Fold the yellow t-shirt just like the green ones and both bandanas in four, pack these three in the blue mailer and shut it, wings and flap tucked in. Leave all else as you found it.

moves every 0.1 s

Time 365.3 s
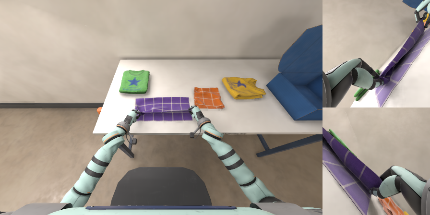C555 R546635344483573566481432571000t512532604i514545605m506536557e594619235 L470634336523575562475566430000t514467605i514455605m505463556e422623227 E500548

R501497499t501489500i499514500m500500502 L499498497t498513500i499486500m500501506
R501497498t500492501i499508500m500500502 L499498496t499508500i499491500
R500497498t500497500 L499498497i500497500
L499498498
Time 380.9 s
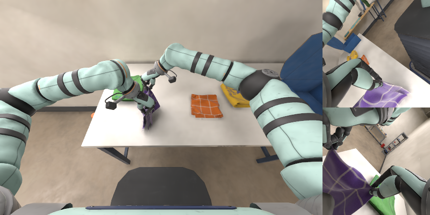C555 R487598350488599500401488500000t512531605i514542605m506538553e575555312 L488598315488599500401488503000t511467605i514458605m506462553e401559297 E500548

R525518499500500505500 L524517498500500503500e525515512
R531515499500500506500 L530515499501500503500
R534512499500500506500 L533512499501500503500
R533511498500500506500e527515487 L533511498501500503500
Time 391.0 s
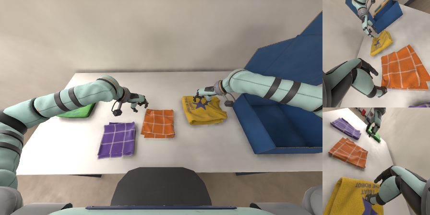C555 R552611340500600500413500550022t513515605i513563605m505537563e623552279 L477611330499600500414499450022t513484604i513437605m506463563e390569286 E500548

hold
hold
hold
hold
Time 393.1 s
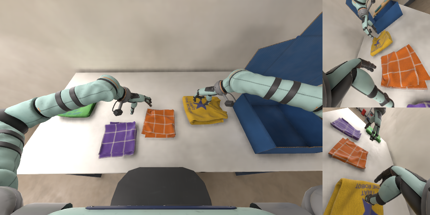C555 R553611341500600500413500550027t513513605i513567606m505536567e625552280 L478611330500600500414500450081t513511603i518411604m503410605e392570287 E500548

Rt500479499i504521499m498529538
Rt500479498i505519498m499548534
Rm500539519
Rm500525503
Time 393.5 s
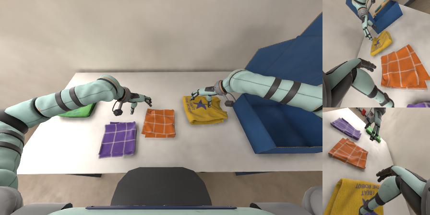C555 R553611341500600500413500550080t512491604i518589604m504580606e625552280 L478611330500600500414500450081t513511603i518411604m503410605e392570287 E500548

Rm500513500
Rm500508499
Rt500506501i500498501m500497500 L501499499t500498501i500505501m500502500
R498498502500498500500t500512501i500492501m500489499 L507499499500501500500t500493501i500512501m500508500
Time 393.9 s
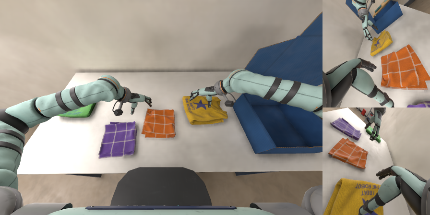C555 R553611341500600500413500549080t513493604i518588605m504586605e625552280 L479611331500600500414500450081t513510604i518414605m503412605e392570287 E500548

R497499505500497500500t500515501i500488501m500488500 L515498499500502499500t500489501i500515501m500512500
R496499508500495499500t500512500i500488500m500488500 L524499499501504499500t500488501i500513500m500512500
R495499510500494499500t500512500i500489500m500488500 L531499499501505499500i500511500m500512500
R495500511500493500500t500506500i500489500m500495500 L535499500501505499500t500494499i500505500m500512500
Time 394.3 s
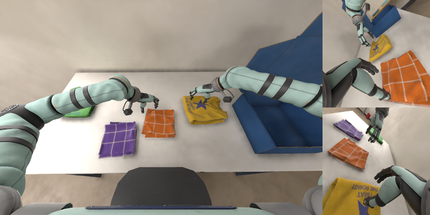C555 R552611345501600500410501543053t513507605i518574605m504572605e622554284 L488611331501600500411501454057t513497606i518430605m503425605e399572293 E500548

R494500512500492500500t500505500i500495500m500495500 L537500499500505499500t500496498i500504500m500505500
R493500513500491499500t500501500i500499500m500499500 L538500499501506498500t500493499m500504500
R493501513500491499500t500508499i500497499m500497499 L538501499501506498500t500499500i500504500m500502500
R492501512500492499500t500501500i500498500m500498500 L536502499501506498500t501487499i500510499m500507499
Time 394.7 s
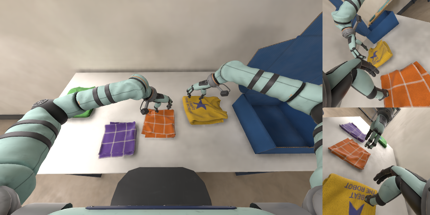C555 R549612351502600499404502529040t513514604i518567605m504567605e616557290 L507612331503600501407503463045t513492605i518435605m503433605e413575300 E500548

R493502512501492499500t500507500i500494500m500497500 L535502499501506498500t500496500i500499500m500501500
R493502511501492499500t500498500i500500501m500499500 L535503499501506498500t500489499i500504500m500503500
R493503511500491499500i500501500 L534503500501506498500t500502500i500495500m500498500
R493504511500491499500t500496500 L533503500501506498500t500503500i500497500
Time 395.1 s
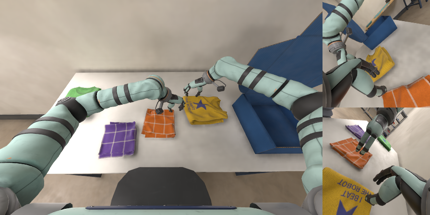C555 R546614356503600500402503518039t513514604i518566606m504566605e609560295 L521614331505600501404505471034t513483604i518438605m503436605e427577304 E500548

R493504511500492499500 L532504500501506498500m500498500
R493506511500491499500 L531507500501506498500
R492509510501491498500 L530509500501506498500
R493513508501491497500 L527513500501505498500
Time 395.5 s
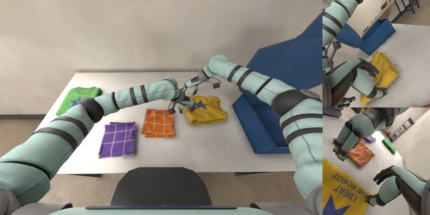C555 R543619362505600500400505503041t513512604i518566605m504566605e601563301 L537618332507600501402507482041t513487604i518434605m503434605e440579305 E500548

R494516507500491497500 L523517500501505498500
R495515506500493497500 L518516500501504499500
R495512504501495497500 L512512500501502499500
R497506502 L506506499501501499500
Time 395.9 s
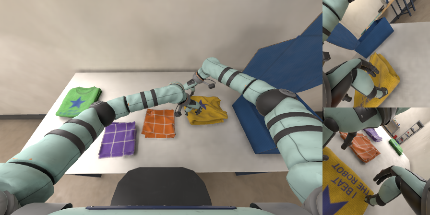C555 R541625365508600500401508492041t513512604i518566605m504566605e592567304 L545625332508600501401508487041t513487604i518434605m503434605e450582304 E500548

hold
R499498498
hold
R499499499 L499499499
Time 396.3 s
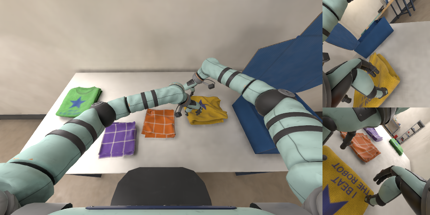C555 R541626365509600501401509493041t513512604i518566605m504566605e591567304 L545625332508600501401509487041t513487604i518434605m503434605e450583304 E500548

R499502499 L499502499
R499505499 L499506499
R499510499 L499510499
R499514498 L498514499500499500500
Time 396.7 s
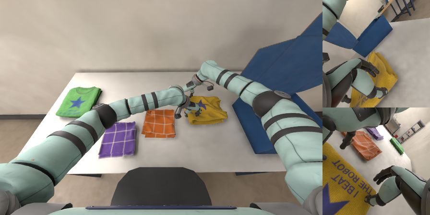C555 R541630365509600501401509493041t513512604i518566605m504566605e590569304 L545630332508600501401509487041t513487604i518434605m503434605e451584303 E500548

R499516498 L498516499
R499516499 L498516500
R499513499 L498513500
R499508498 L499508499500499500500
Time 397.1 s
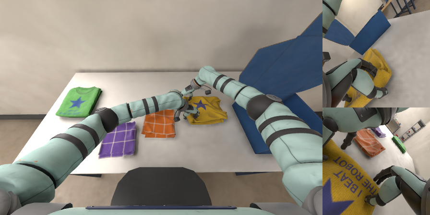C555 R541637365509600501401509493041t513512604i518566605m504566605e587573304 L545636332508600501401508486041t513487604i518434605m503434605e452588301 E500548

R499503498 L499504498
R499500499
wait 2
Rt500502500i500499500 Lt500498500i500501500
Rt500506500i500495500m500496500 Lt500495500i500505500m500504500
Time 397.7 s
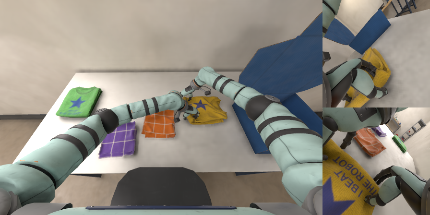C555 R541637365509600501401509493041t513512604i518566605m504566605e587574304 L545637332509600501401509485041t513487604i518434605m503434605e452588300 E500548

Lt500495500
Ri500495500m500496500 Lt500496500i500505500m500504500
Rt500505500i500495500m500496500 Lt500496500i500505500m500504500
Ri500495500m500496500 Li500505500m500504500
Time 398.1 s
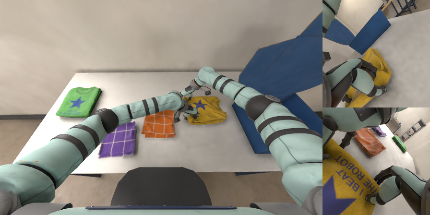C555 R541637365509600501401509493032t513516605i518560605m504561605e587574304 L545637332509600501401509485032t513482604i518438605m503437605e452588300 E500548

Rt500505500i500495500m500496501 Lt500497500i500505500m500504500
Rt500505500i500495500m500496501 Lt500497500i500506500m500504500
Rt500506500i500495500m500495500 Lt500497500i500506500m500504501
Rt500506500i500494500m500494500 Lt500496500i500506499m500504500
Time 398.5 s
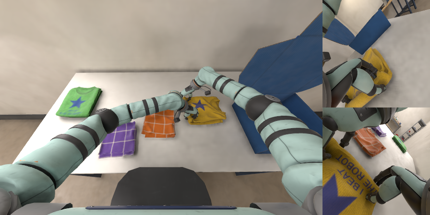C555 R541637365509600501401509493025t513518605i518555606m504556606e587574304 L545637332509600501401509485025t513479604i518442606m503441605e452588300 E500548

Rt500507500i500494500m500494500 Lt500496500i500507499m500505500
Rt500508500i500494500m500494500 Lt500496500i500507500m500505500
Rt500508499i500493499m500494499 Lt500495500i500506500m500505500
Rt500510499i500493500m500494500 Lt500495500i500502500m500505500
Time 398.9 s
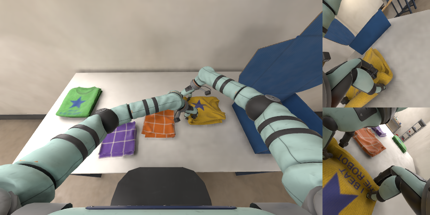C555 R541637365509600501401509493014t512522606i518548606m504549606e587573304 L545637333509600501401509485019t513477605i518445606m503445606e452588301 E500548

Rt500504499i500493500m500495500 Lt500494500i500501499m500506500
Ri500492499m500494500 Lt500493499m500506499
Ri500492498m500493499 L498501499500500500500t501492499m500502499
Rm500493499 Lt501494498i500505499m500504498
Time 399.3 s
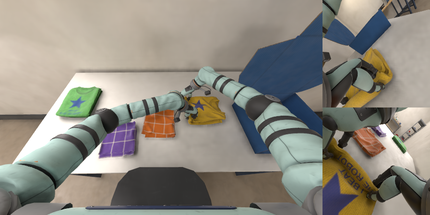C555 R541637365509600501401509493010t512521605i519544606m504544606e587573304 L545637333509600501401509485016t512474605i518445606m503447606e452588301 E500548

Rt501515497i498492497m500496498 Lt503481493i499514496m500508497
Rt503529490i497484492m500492495 Lt504470486i499522492m501513495
Rt504540482i496477487m501489492 Lt505466482i499524489m501514494
Rt504539480i497477486m502489493 Lt505470483
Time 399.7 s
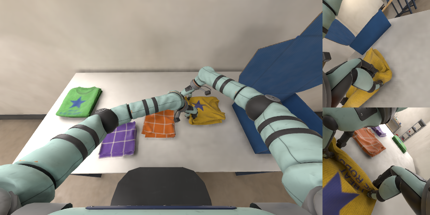C555 R541637365509600501401509493003t513524605i518539605m502541605e587573304 L545637333509600501402509485006t512467603i518448605m504449605e451588301 E500548

hold
Rt504539480m502489493 Lm500513494
hold
Ri496476485m502488493
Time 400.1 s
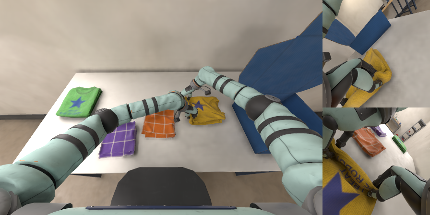C555 R541637365509600501401509493003t513525605i518540605m503541605e587573304 L545637333509600501402509485005t511466603i516448605m503449605e451588301 E500548

R500496498 L499498499t506471483
R502490498500500501500 L501492499m501514494
R504483497500500502500e510490500 L503484498
R506476495e513487499 L505477495500501500500
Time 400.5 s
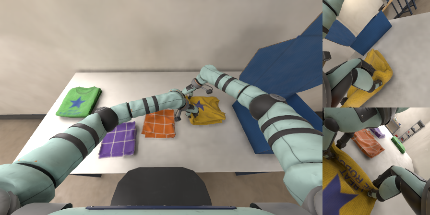C555 R542633364508600501401508493003t514525605i518540605m504541605e590571303 L546633332509600501401509485004t511466603i516448605m503449606e452587301 E500548

R508472493500501502500e515488497 L506472494i501523489
R508470493e515487496 L506469492500501500500
R509470492499501502500 L507469491500502501500
R509470491499502503500 L508471491500502501500i501523489
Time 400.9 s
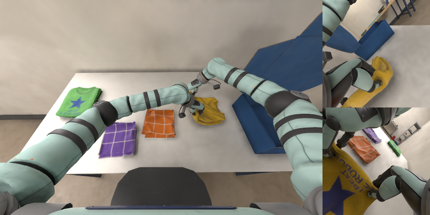C555 R546621362505600501400505494003t514525605i518540605m504541605e599565301 L549621329508600501401508487004t511466603i516449605m503450606e453581304 E500548

R510471489499502504500 L509471489500502501500
R511472487499502504500 L509471487500502501500
R511471485500502504500 L509471484500503501500
R510471485500502503500 L508472484
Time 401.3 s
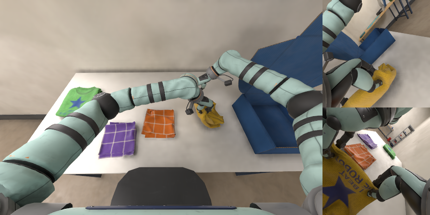C555 R550611358500600501400500497003t514525605i518540605m504541605e608560296 L553611325507600501401507490004t512466603i517449605m503450606e456573307 E500548

R510472485499502503500 L508472484499502500500
R509472485499502504500 L507472485499503501500
R508472486499502504500 L506471485
R507471487499502503500 L505470486500501501500
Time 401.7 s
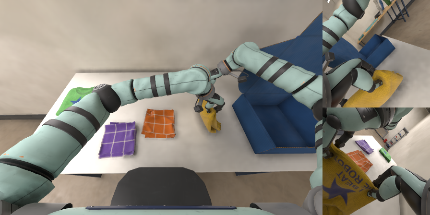C555 R555597351495600501400495501003t514525605i518540605m504541605e616554290 L557597318505600500400505494004t512466603i517449605m503450606e459566309 E500548

R506470487500502503500 L504471486500501502500
R506470486500501503500e510484490 L504471486
R505470486499501503500 L504470486500500501500
R504470487499502503500 L504469487500501501500
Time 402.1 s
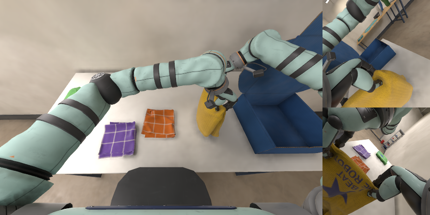C555 R558584345491600501400491503003t513525605i518540605m504541605e621547284 L559584312503600500400503495004t512466603i517449605m503450606e463556310 E500548

R504472488500502503500 L503471488500501502500
R503474489500501503500 L502474488t505471483
R502478490 L501478490499500501500
R501483492500500501500 L500483493
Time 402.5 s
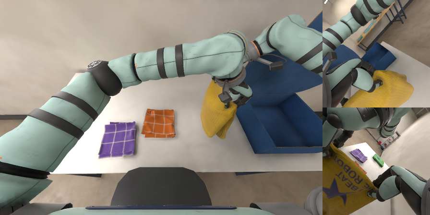C555 R560574341487599501401487506003t513525605i518540605m504541605e625542280 L560573308500600500400500495004t512466603i517449605m503450606e466547310 E500548

R500489496 L499490495
R499495498
L499498499
L499498499
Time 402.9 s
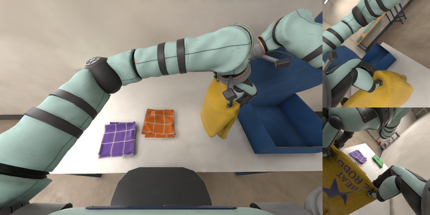C555 R560571340487599501401486506003t513525605i518540605m504541605e625541279 L560571307500600500400500495004t512466603i517449605m503450606e466545310 E500548

hold
hold
hold
R498498498
